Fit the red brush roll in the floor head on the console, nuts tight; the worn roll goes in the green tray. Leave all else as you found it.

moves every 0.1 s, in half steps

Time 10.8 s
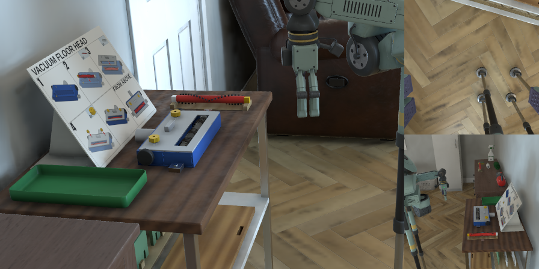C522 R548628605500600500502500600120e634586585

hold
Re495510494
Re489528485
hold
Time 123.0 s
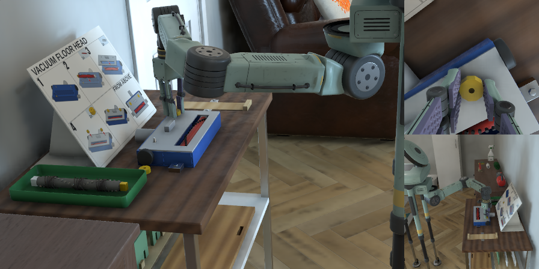C522 R470652682500600500581500559025e495601596

R498500501500614500500e496518501
R498500501500614500500
R498500501500612500500e497514503
R498500501500614500500
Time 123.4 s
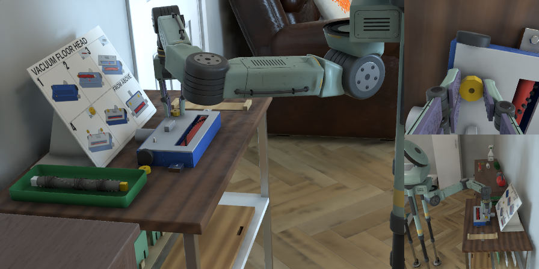C522 R470652682500600500598500479025e494605596

R498500501500614500500e498512501
R498500501500614500500
R500500500500612500500e499504503
R500500500500612500500e503480501
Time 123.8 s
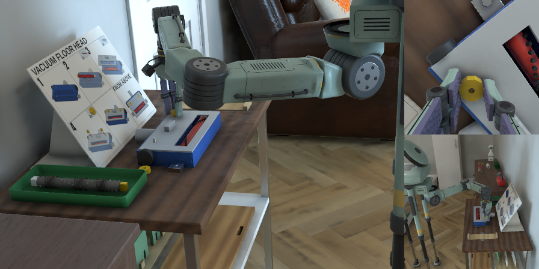C522 R470652682500600500550500414025e494607597

R500500500500614500500e503482497
R500500500500612500500
R500500500500614500500e498512501
R500500500500612500500
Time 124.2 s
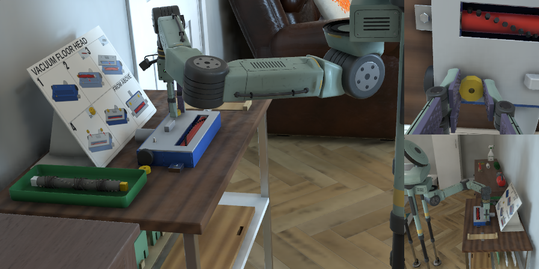C522 R470652682500600500469500405025e494607596

R500500500500604500500e498510505
R500500500500566500500
R500500500500524500511
hold
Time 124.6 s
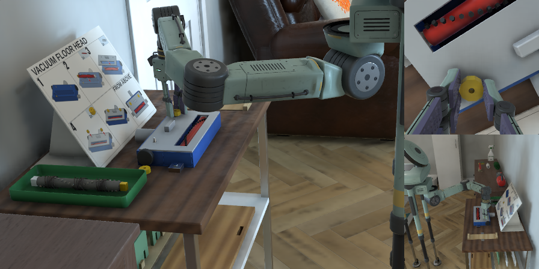C522 R470652682500600500427500432025e493608597

hold
hold
R500500500500492500500
R500500500500454500500
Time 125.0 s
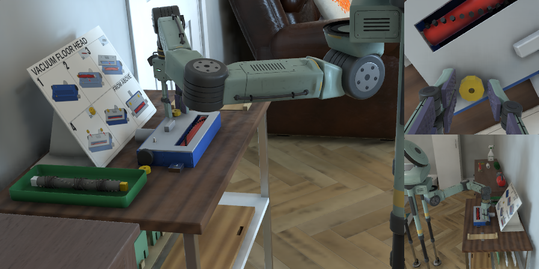C522 R470652682500600500428500430036e493608597

R500500500500412500500e501488502
R500500500500392500500
R500500500500390500500e503482497
R500500500500388500500
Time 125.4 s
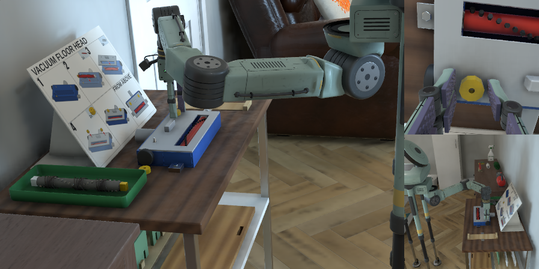C522 R470652682500600500492500400036e494606596

R500500500500386500500e503484497
R500500500500388500500
R500500500500388500500e504480499
R500500500502388499500
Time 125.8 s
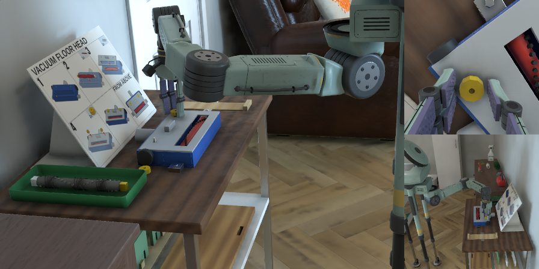C522 R470652682500600500562500421036e494602596

R500498500500388500500e505480496
R500500500500386500500
R500500500500386500500e506476498
R500500500502386499500
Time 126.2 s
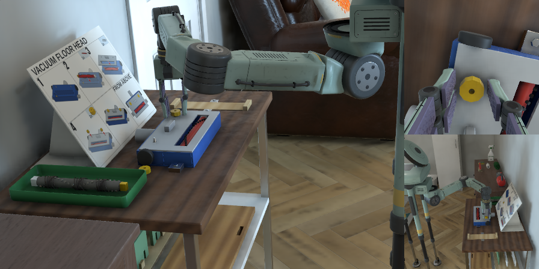C522 R470652682500600500600500504036e495598596

R500498500500388500500e506474500
R500500500500390500500
R501498502500390500500e507474502
R500500500500388500500
